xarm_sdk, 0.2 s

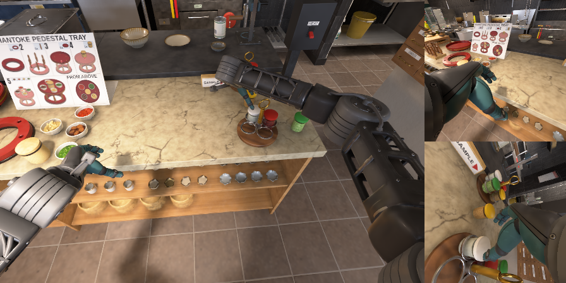R 579 -583 116, -43 -32 -85, 61 -80 -1, 80, tips 15 -1 124, 24 94 126, 6 94 125, -10 40 66. L 619 -25 173, 12 -51 -85, -99 -15 -5, 84, tips 15 3 125, 23 -96 125, 7 -96 125, -10 -40 66. Head -41 52. Camera 217 -50 627, 47 -41 -78, -66 -75 0
right.set_servo_cartesian([579.4, -582.5, 116.2, -179.3, 32.3, 37.6])
right.set_gripper_position(709)
right.move_thumb(15.0, -0.9, 124.5)
right.move_index(23.6, 93.9, 125.5)
right.move_middle(6.1, 94.3, 125.4)
right.move_ring(-10.0, 40.3, 65.7)
left.set_servo_cartesian([618.8, -24.6, 173.3, -176.4, -31.3, -83.3])
left.set_gripper_position(743)
left.move_thumb(14.9, 2.8, 124.5)
left.move_index(23.3, -95.8, 125.1)
left.move_middle(6.6, -96.4, 125.0)
left.move_ring(-10.2, -40.4, 66.0)
head.move(-41.2, 51.6)

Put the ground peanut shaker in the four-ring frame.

right.set_servo_cartesian([607.8, -611.5, 120.1, -179.8, 31.7, 46.3])
right.set_gripper_position(713)
right.move_thumb(15.3, -1.6, 124.4)
right.move_index(23.6, 94.1, 125.5)
right.move_ring(-10.0, 40.2, 65.4)
left.set_servo_cartesian([618.9, -24.6, 173.3, -176.4, -31.3, -83.3])
left.set_gripper_position(745)
left.move_thumb(14.7, 3.1, 124.6)
left.move_middle(6.6, -96.0, 125.0)
left.move_ring(-10.2, -40.4, 65.6)
